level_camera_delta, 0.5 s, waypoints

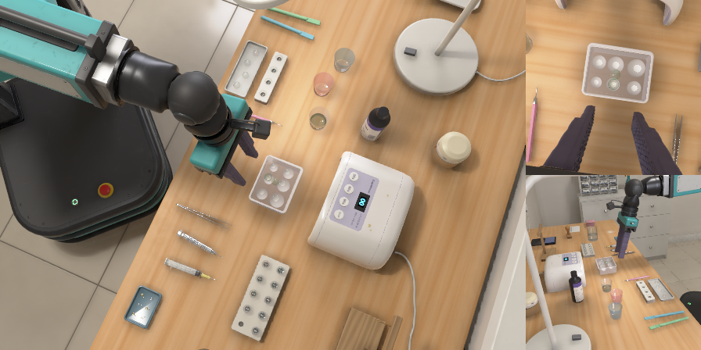R -40 875 245, 23 97 -10, -39 0 -92, 49. Camera 944, -1 97 25, 100 1 0

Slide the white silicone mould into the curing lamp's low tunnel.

R508532497500500500500
